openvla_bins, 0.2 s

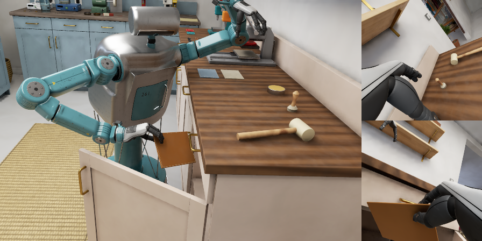R -82 74 1201, 79 46 41, 61 -50 -61, 0, tips 16 41 124, 21 54 125, 2 53 125. L 285 -360 1271, 13 95 27, -72 -9 68, 96, tips 15 12 123, 21 -106 124, 4 -106 125. Camera 965, 6 -90 -44

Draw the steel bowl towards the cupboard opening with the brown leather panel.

139 139 135 130 128 133 0 128 128 128 128 128 128 128 128 128 128 128 128 128 128 128 255 128 128 128 128 128 128 128 128 128
